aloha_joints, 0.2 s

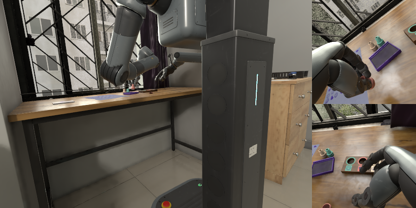R joints 18 51 -23 107 68 -53 50, 592 -169 854, -12 70 -71, 98 -2 -18, 28, tips 17 16 124, 26 77 125, 6 44 75, -13 40 66. L joints 22 19 -49 109 -16 -93 69, 550 62 836, 17 8 -98, -94 -27 -19, 5, tips 17 -37 123, 24 -56 124, 6 -62 124, -14 -43 56. Torso joints 603. Base. Camera -379 471 854, 84 -52 -16, -53 -84 -5
[0.391, 0.337, -0.849, 1.897, -0.280, -1.616, 1.202, 0.05, 0.017, -0.037, 0.123, 0.024, -0.056, 0.124, 0.006, -0.062, 0.124, -0.014, -0.043, 0.056, 0.317, 0.891, -0.403, 1.875, 1.186, -0.924, 0.877, 0.30, 0.017, 0.016, 0.124, 0.026, 0.077, 0.125, 0.006, 0.044, 0.075, -0.013, 0.040, 0.066, 0.603, 0.000, 0.000, 0.000]

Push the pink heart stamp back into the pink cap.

[0.432, 0.241, -0.944, 1.825, -0.362, -1.655, 1.274, 0.00, 0.019, -0.056, 0.116, 0.024, -0.050, 0.121, 0.006, -0.049, 0.119, -0.013, -0.043, 0.056, 0.316, 0.891, -0.403, 1.875, 1.187, -0.924, 0.876, 0.30, 0.017, 0.016, 0.124, 0.026, 0.077, 0.125, 0.006, 0.043, 0.075, -0.013, 0.040, 0.066, 0.603, 0.000, 0.000, 0.000]
